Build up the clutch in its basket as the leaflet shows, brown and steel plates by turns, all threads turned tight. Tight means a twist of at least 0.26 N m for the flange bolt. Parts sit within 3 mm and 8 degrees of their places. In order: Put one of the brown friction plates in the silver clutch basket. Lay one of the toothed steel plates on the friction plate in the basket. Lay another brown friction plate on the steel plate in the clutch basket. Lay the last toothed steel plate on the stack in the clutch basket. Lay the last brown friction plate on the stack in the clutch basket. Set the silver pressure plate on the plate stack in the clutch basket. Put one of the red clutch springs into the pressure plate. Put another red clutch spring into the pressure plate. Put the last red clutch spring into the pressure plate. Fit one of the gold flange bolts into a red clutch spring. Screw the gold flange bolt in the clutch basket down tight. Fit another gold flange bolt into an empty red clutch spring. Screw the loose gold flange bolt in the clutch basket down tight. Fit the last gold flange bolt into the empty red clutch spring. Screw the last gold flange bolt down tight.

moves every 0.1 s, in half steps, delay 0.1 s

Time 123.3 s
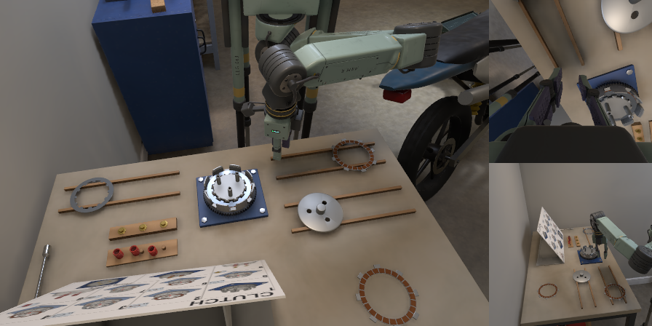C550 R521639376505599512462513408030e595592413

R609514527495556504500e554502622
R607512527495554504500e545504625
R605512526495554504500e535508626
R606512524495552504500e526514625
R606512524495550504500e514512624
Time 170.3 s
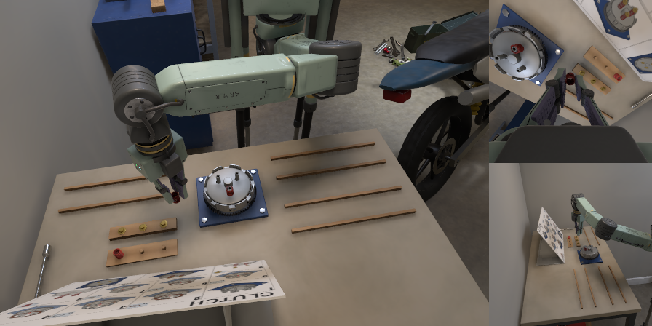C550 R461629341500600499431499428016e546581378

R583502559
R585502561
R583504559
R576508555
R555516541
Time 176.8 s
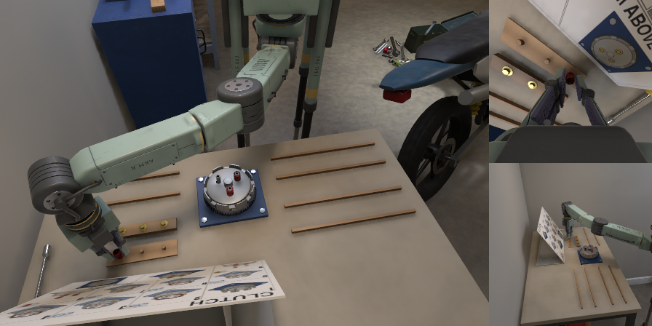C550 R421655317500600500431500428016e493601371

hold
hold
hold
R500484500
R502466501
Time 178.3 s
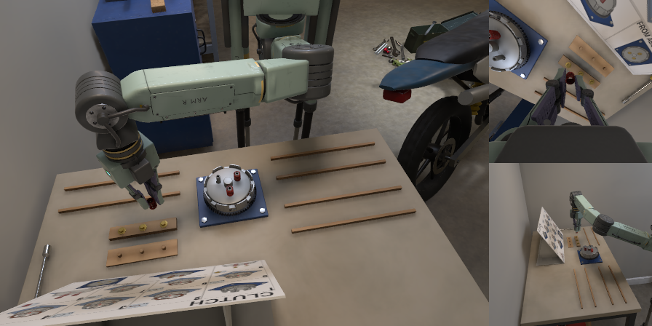C550 R449629337500600498431499428015e531582374

R591502569
R591502569e601518521
R587502564e594528521
R581508558
R563516546
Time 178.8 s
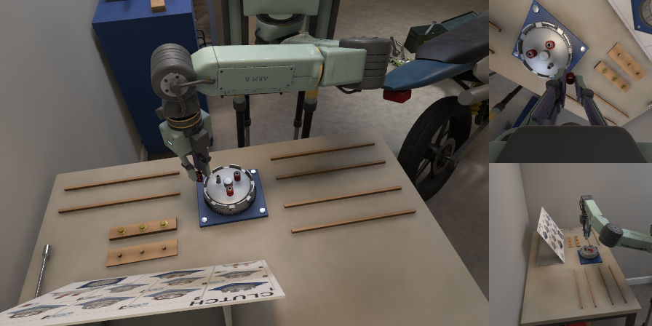C550 R470629353500600499431499428015e553584379

R538522530
R516518513
R505510503
hold
R500502500
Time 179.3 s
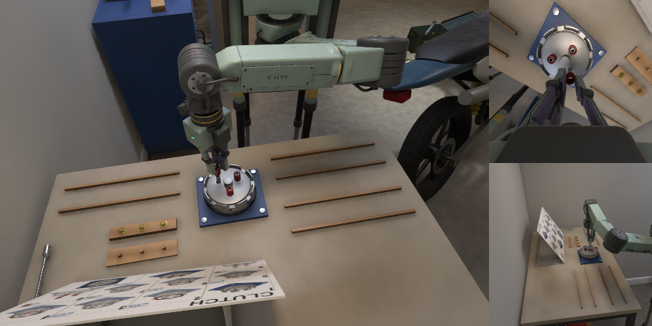C550 R477633359500600500431500428015e563586383

hold
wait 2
R499510502
R501518503
R501524503
R500528500
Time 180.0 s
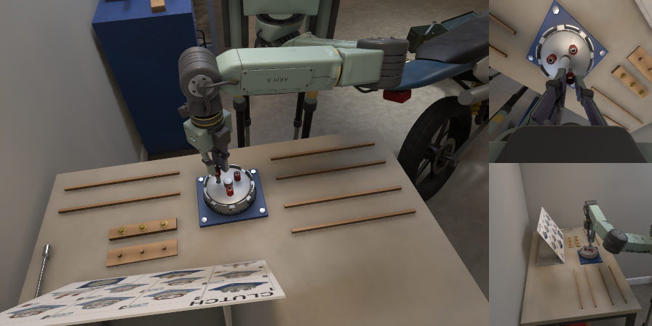C550 R477635359500600500431500428015e563587383

R500530500
R500528500
R500518500
hold
hold
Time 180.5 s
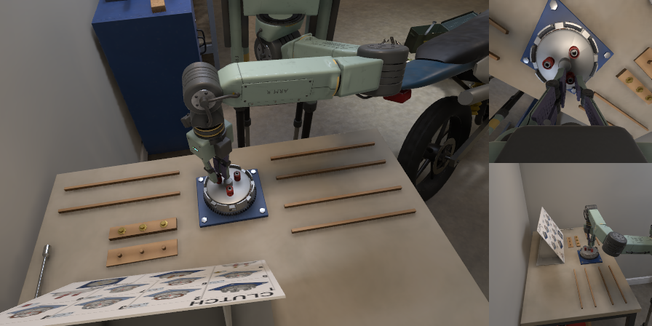C550 R477642359500600500431500428015e564590382

hold
R500500500500500500510
R500500500500500500506
hold
hold
hold
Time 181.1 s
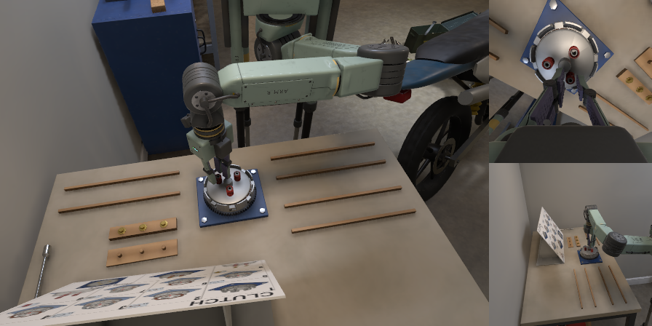C550 R477642359500600500431500428022e564590382

hold
R498484499
R493472496500496500500
R475476484500474500500
R455490470500450500497
R448504466500438500500
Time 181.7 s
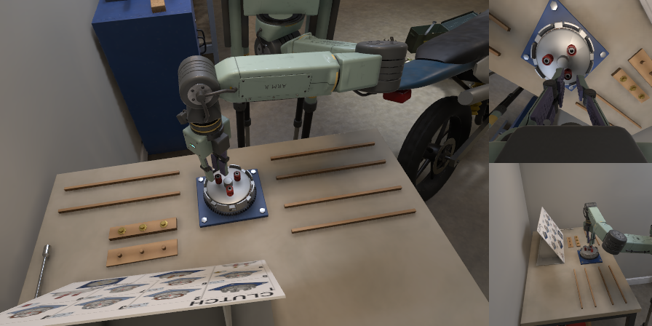C550 R475638358500600500436500423022e561587382

R451512465500434500500e450502477
R456514469497432501500e455520473
R458516470497432501500
R457516471500432500500
R457516471500432500500
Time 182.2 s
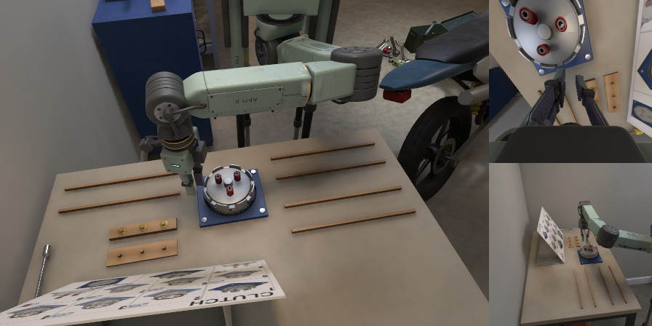C550 R462641349500600500491500400019e548587376

R457516471497432501500
R456516469497434501500
R451520465499434502500
R449526464499438502500
R462528475498460499500
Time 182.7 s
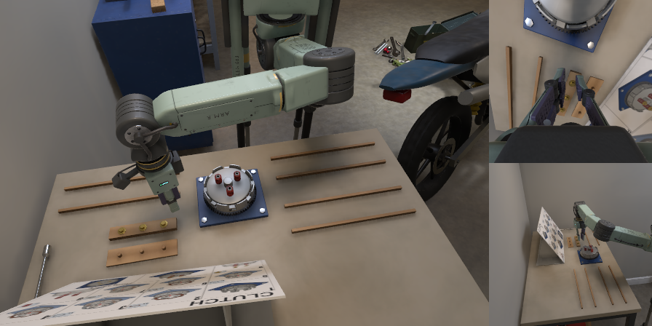C550 R450645341500600501551501414019e534586373

R477526485497482501500
R490518493499494502500
hold
R500504500
hold
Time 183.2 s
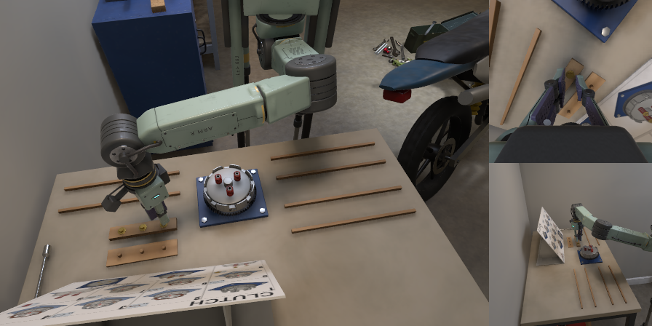C550 R444651337500600500567500426019e528589371

hold
hold
hold
R497514498500506500500
R496528495500512500500
R498534496500510500500
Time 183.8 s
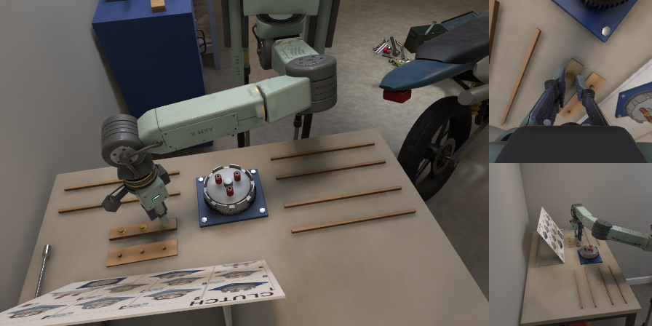C550 R444652337500600500566500424019e528589371

R500524500
R500512500
R501504498
R500502500
R500500500500500500482
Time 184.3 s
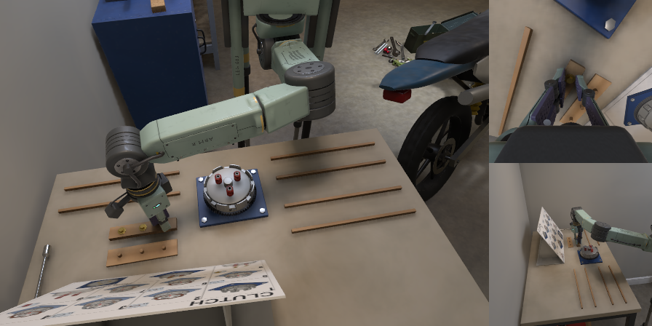C550 R444657336500600500562500422019e528592370

R500500500
hold
hold
hold
hold
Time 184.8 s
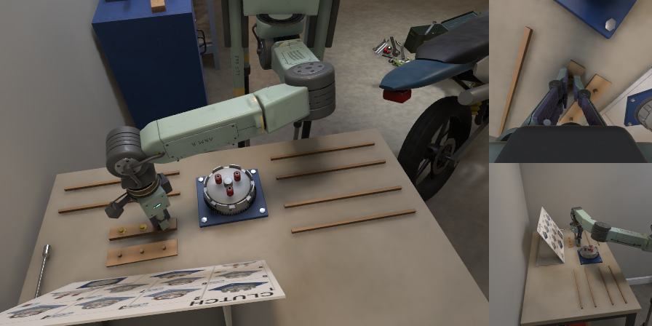C550 R444657336500600500562500422008e528592370

hold
hold
hold
hold
R500484500
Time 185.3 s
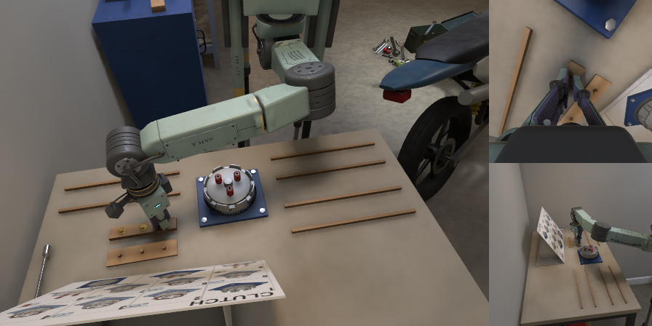C550 R444657336500600500562500422007e528592370

R500468500500494500500
R502446501500470500500
R505430503500442500500e503480507
R512426503500424500500e508476510
R518436505500420500500e512482508
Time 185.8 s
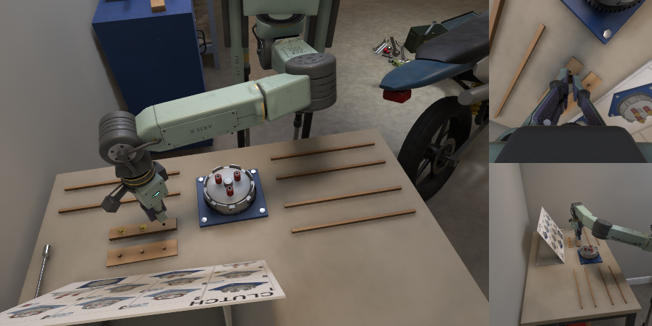C550 R444646336500600500578500437006e528588371

R526442508501416498500e516484508
R533454512501416498500e526478512
R539466514500416500500e536486511
R545474515500416500500e546494511
R551488517503418499500e548500510
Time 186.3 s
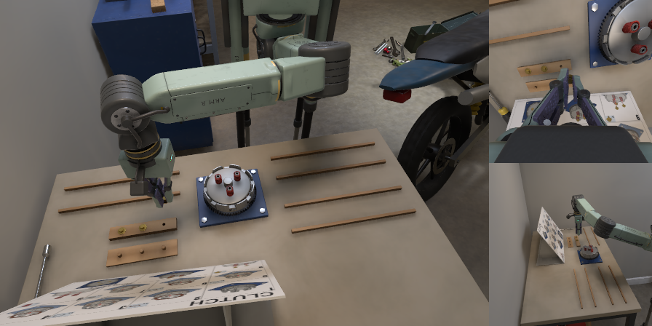C550 R453632339500600499599501515006e537583375

R553496518503416499500e551506510
R552498520501418498500e551500517
R554500519501416498500e554492524
R559500520500414500500e556502520
R561500521500416500500e559502522
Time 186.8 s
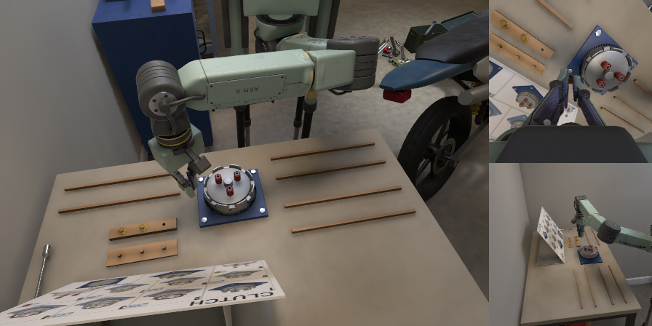C550 R466631344500600500566500575006e548582378

R568504523501418498500
R570506525501422498500
R553514521502448501500
R534520513502474501500
R517516507
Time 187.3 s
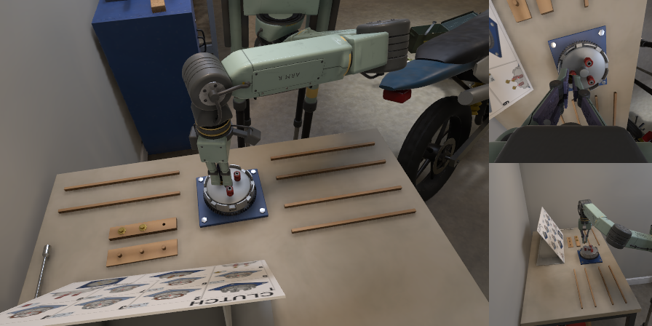C550 R482632349500600499505501600006e564580387

R506508502
hold
hold
hold
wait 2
R500508500500498500500
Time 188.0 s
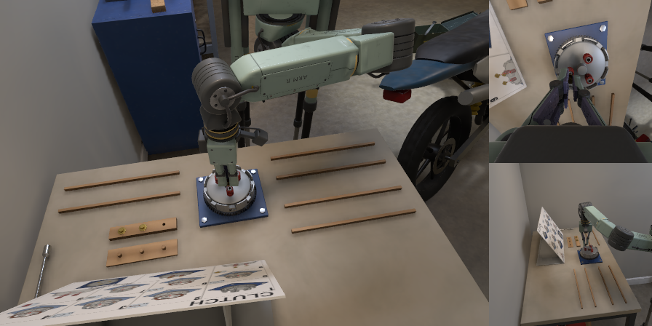C550 R485635350500600500501500600006e566580388

R500516500500496500500
R500518500
R500514500500498500500
R500512500
R500512500
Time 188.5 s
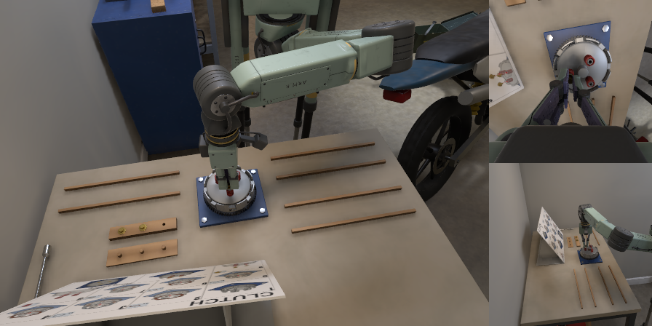C550 R485638350500600500499500600006e567581388

hold
hold
hold
R500502500500548500500
R501502498500598500500e504542483
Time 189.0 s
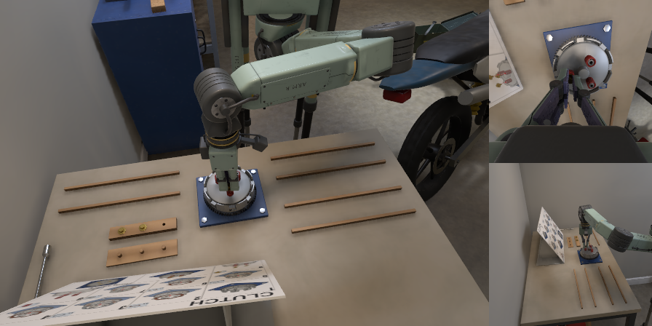C550 R485639350500600500502500600006e567582388

R501502498500622500500
R501502498500622500500
R501502498500624500500
R501502498500620500500
R501502498500620500500e499526490
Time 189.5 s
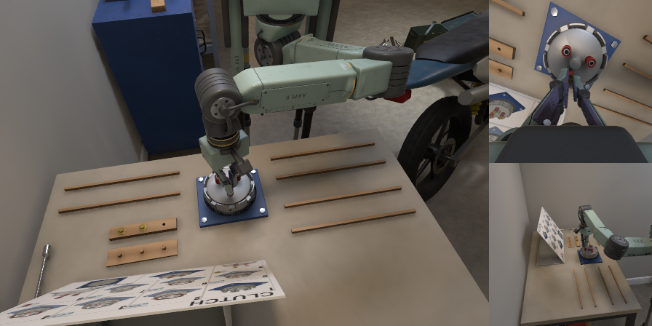C550 R485639350500600500594500535006e568594383

R501502498500622500500e502512497
R499502497500624500500e499508497
R499502497500620500500e499494502
R499502497500622500500
R499502497500622500500e500500500
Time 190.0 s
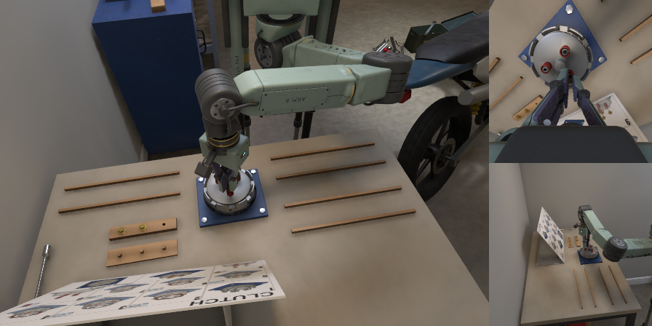C550 R485639350500600500573500431006e567595383

R499502497500620500500e500498500
R498502499500618500500e498500499
R498502499500622500500e499494502
R498502499500622500500
R498502499500622500500e498500499
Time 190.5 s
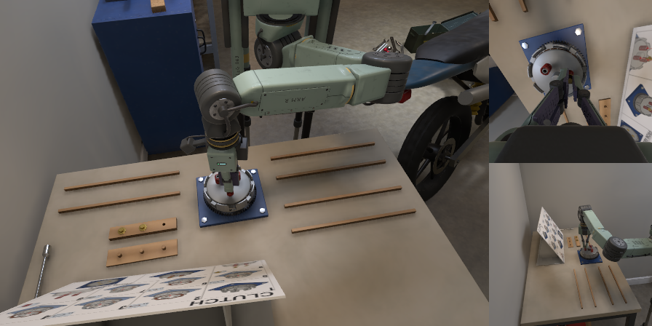C550 R485639350500600500482500402006e567595383

R498502499500620500500e500500500
R498502499500620500500e499508497
R498502499500622500500e500500500
R500502500500620500500
R500502500500622500500e501492503
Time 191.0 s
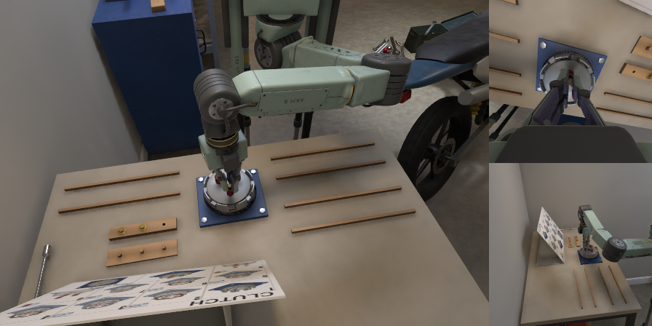C550 R484639350500600500404500472006e567595382

R500502500500620500500e501492503
R500502500500614500511
R500502500500572500500
R498502499500528500500
hold
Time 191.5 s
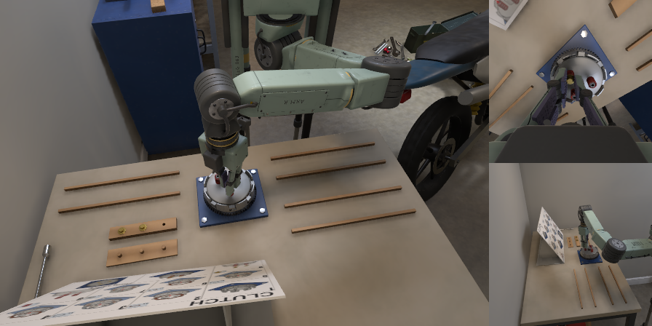C550 R484639350500600500417500555016e567597382

R500502500500492500500
R500498500500452500500
R500496500500406500500
R499496497500384500500
R499498497500380500500
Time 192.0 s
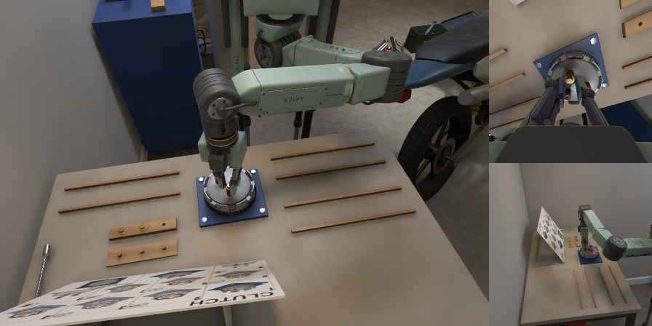C550 R484639350500600500401500513018e567594383

R501500498500380500500
R501500498500380500500
R503500499500378500500e504488508
R500500500499378502500
R502500501500378500500e502500501
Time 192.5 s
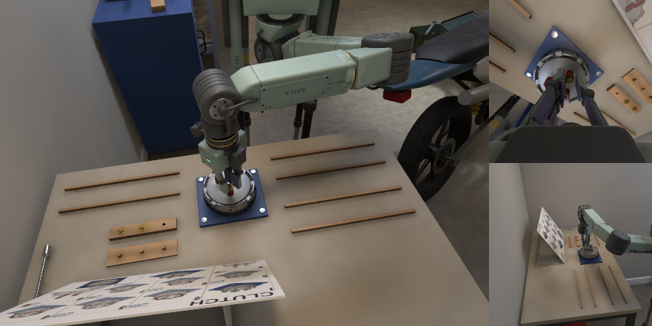C550 R484639349500600500443500418018e567586386

R502498501500380500500e499496502
R500500500500378500500e502510497
R503500499498378499500e502500501
R502500501500378500500e501506498
R502500501500378500500e501496503
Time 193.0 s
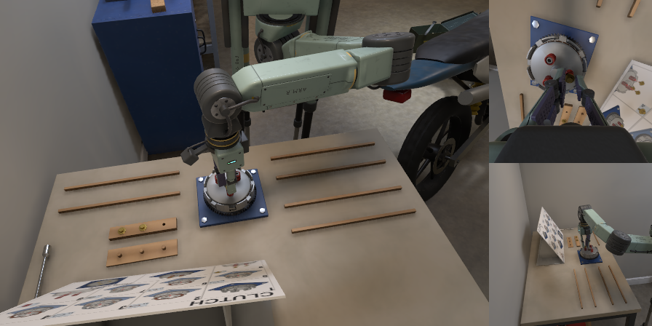C550 R485639349500600500548500412018e567586386

R500500500500380500500e501504498
R500500500500378500500e499496502
R499502502500380500500e501506498
R501500503500380500500e497496501
R499500502500380500500e501504498
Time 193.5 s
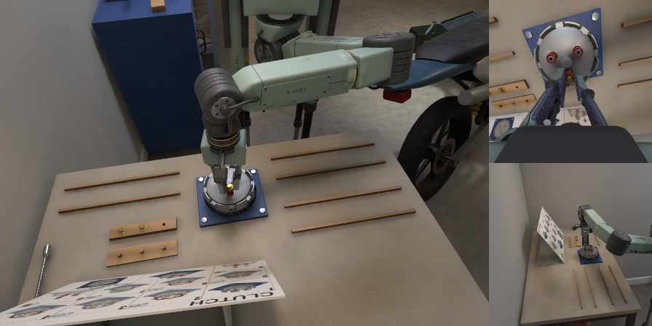C550 R485639350500600500600500503018e567586386

R499500502500378500500e499496502
R499500502500382500500e499506497
R500500500500382500500
R500500500500380500500e496474509
R500500500500386500500e497478508
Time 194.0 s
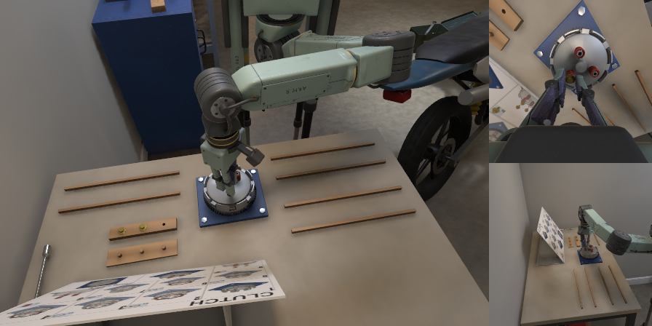C550 R485639350500600500542500591018e567585386

R499500502500428500500e499504497
R500502500
R500502500500496500500e502516494
Re501510496
hold
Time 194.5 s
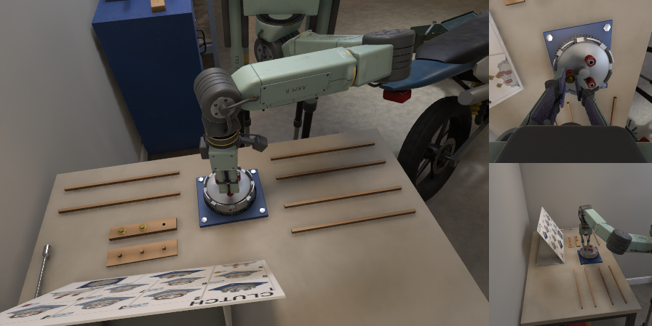C550 R485639350500600500499500600018e567585387

hold
R498502499500488500500
R498502499500478500483
R500500500500484500500
hold
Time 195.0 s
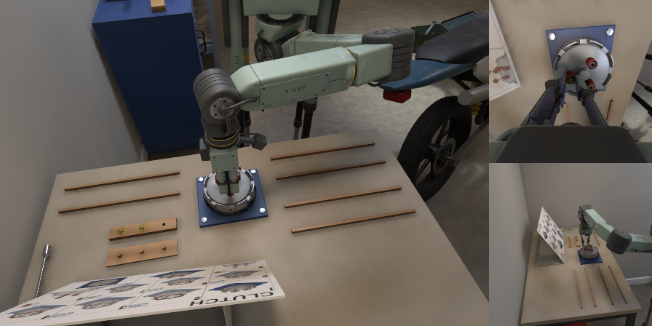C550 R484640350500600500490500599016e567584387

hold
hold
hold
hold
hold
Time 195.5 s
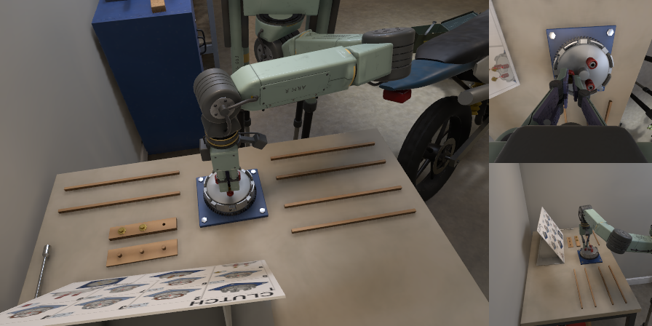C550 R485640350500600500489500599007e567584387

R498500499500506500500
R500500500500546500500
R500500500500588500500
R500500500500610500500
R501500498502612501500
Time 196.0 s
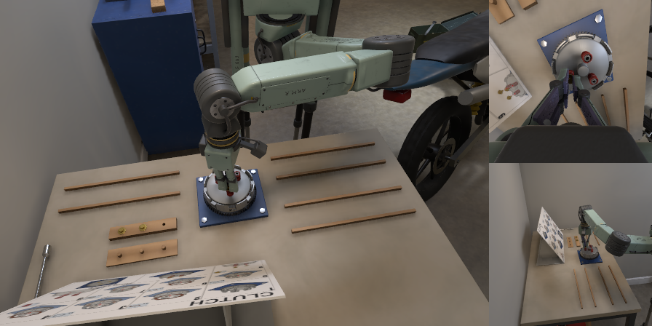C550 R485640350500600500531500595006e567587386

R501500498502616501500e501544484
R501500498500616500500
R501500498499614502500e501510498
R501500498500612500500
R499500497500614500500e499506497
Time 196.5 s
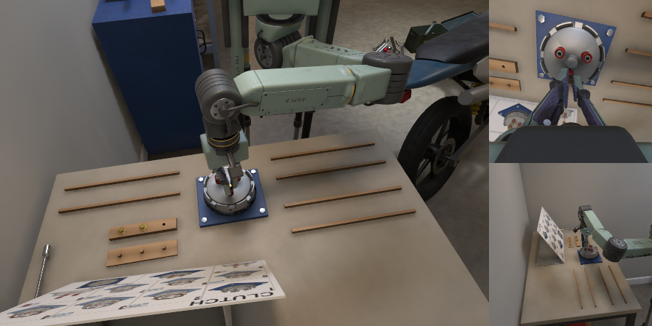C550 R485640350500600500598500522006e568595383

R499500497500616500500e500498500
R499500497500616500500
R499500497500614500500e502500501
R498500499500612500500e501492503
R498500499500614500500
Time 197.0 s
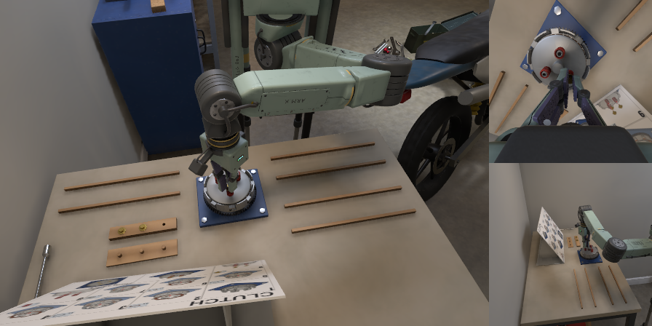C550 R485640350500600500568500426006e567596382

R498500499500614500500e500498500
R498500499502614501500e500498500
R498500499500614500500e497502498
R498500499500614500500e499496502
R498500499500612500500
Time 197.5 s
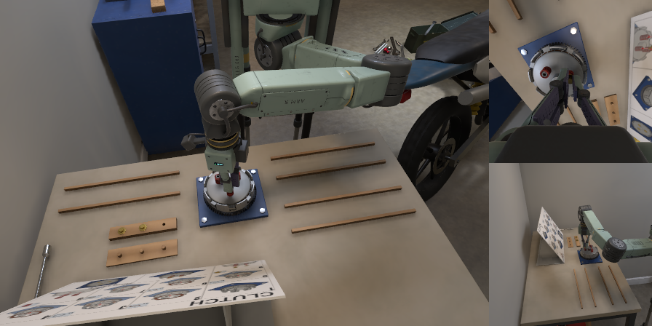C550 R484640350500600500460500408006e567595382

R498500499500612500500e500498500
R498500499500614500500e497492501
R500500500500614500500
R500500500500612500500e500500500
R500500500500612500500e497494501
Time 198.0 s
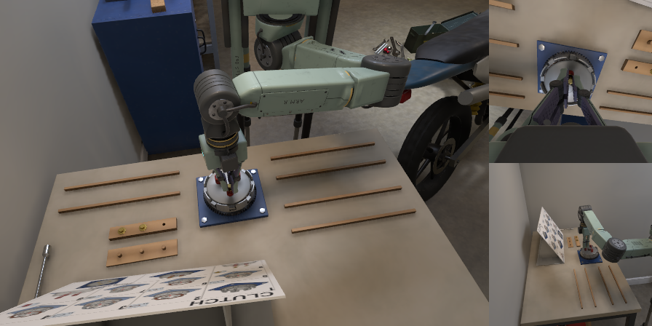C550 R484640350500600500403500478006e567596382

R500502500500612500500e501492503
R500502500500604500511e501492503
R500502500500568500500
R498500499500526500500
hold
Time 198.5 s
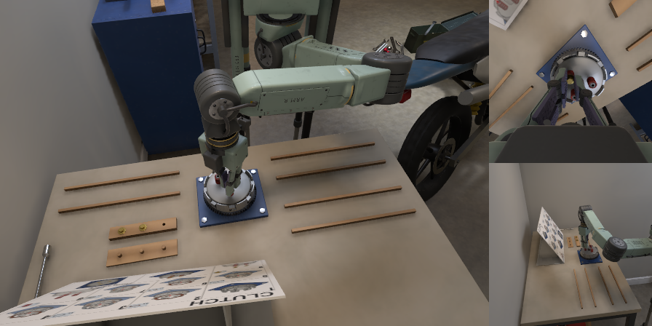C550 R484640350500600500417500556018e567595382

R501502498500492500500
R500498500500450500500
R500496500500406500500
R500496500500384500500e501456517
R501498498500380500500
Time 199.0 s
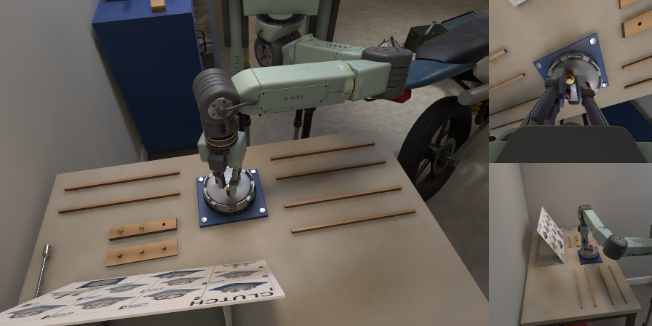C550 R484639350500600500400500503018e567589384

R501500498500378500500e500472512
R501500498500380500500e504494505
R501500498500380500500e502500501
R501500498500382500500e502502501
R500500500500380500500e502500501
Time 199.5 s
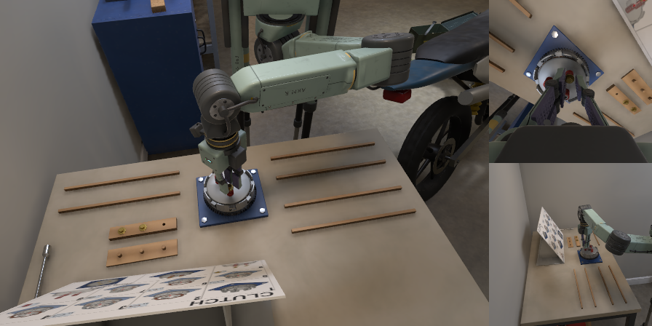C550 R484639349500600500453500412018e567586386

R502500501500380500500e504504501
R502500501500378500500e503502499
R502500501500378500500e502502501
R502500501500380500500e499492504
R502500501500380500500e502500501
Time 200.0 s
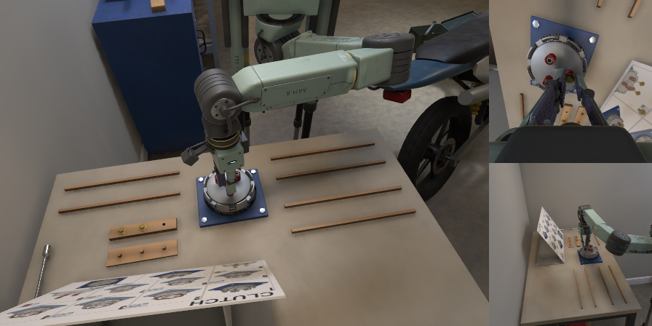C550 R485639350500600500549500413018e567586386

R500500500500382500500e499494502
R500502500500378500500e499504497
R502500501500380500500e499498502
R501500503500378500500e501506498
R499500502500378500500e497496501
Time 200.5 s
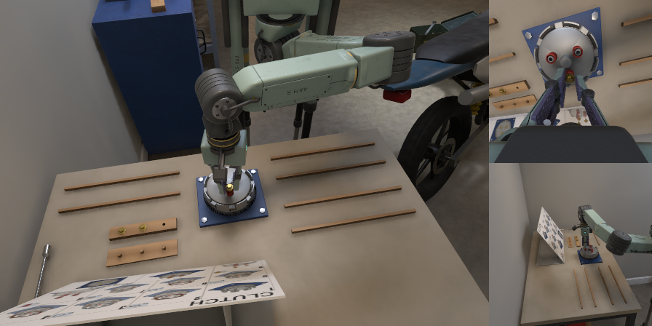C550 R485639350500600500600500504018e568586386

R497500501500380500500e499504497
R499500502501378498500e497496501
R499500502500382500500e499504497
R500500500500380500500
R500500500500386500500e496476509
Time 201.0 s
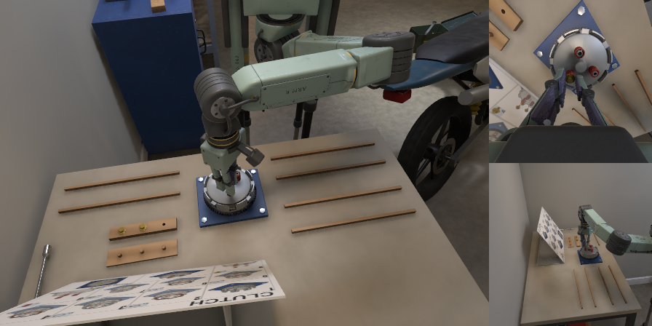C550 R485639350500600500533500595018e567585387

R500500500500426500500
R498500499500470500500
hold
hold
hold
R501504503500492500500
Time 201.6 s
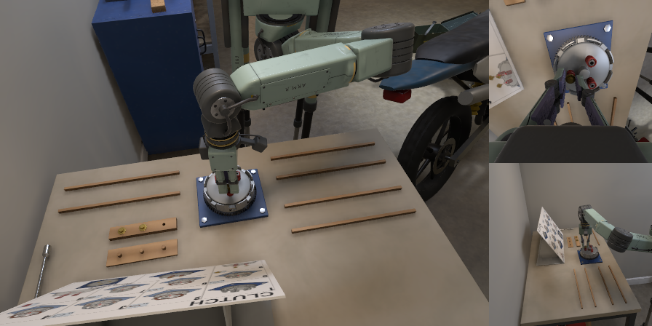C550 R484639350500600500499500600018e567582388

R501506503500484500483
R501504503500486500500
hold
hold
hold
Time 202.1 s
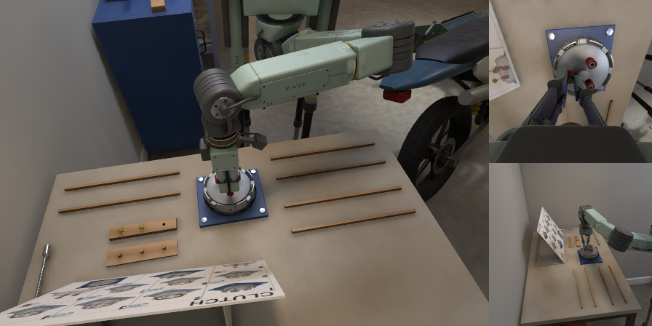C550 R485640350500600500491500600009e567581388

hold
hold
hold
R501502503500508500500
R502502501500546500500
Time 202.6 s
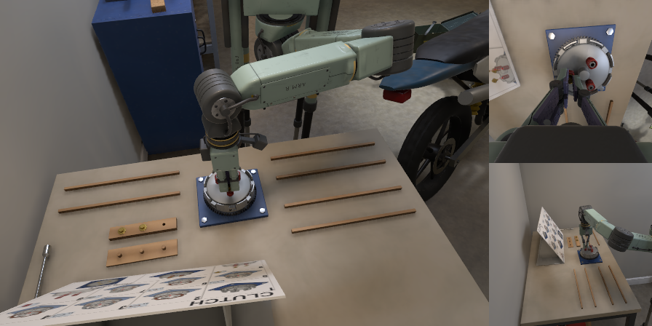C550 R485640350500600500491500600007e567581388

R502500501500588500500
R502500501503610499500
R502500501501614498500e503546481
R502500501500616500500
R502502501500614500500
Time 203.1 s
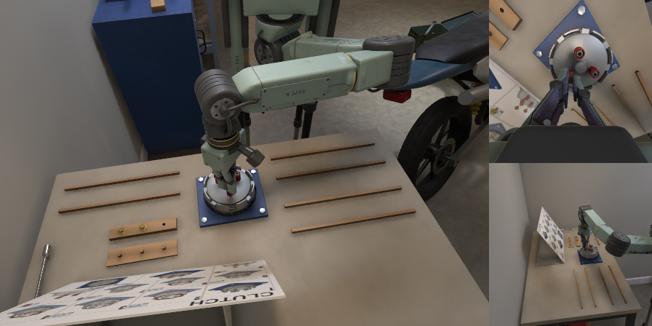C550 R485640350500600500560500580006e568589385

R502502501500614500500
R502502501500612500500e501516496
R502502501500612500500e500504500
R500502500501614498500
R500502500501612498500e500498500
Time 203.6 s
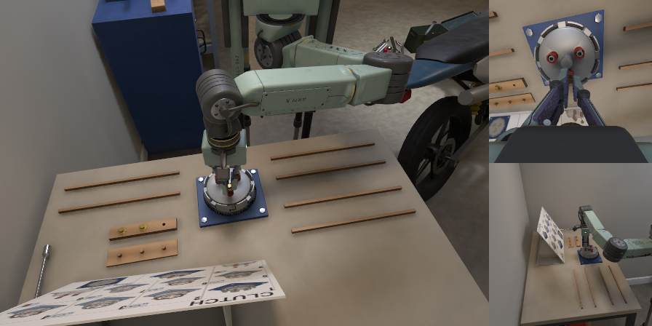C550 R485640350500600499599500488006e568595383

R500502500502614501500
R500502500502614501500e503506499
R500502500500612500500e499494502
R500502500500614500500
R500502500501614498500e498498499
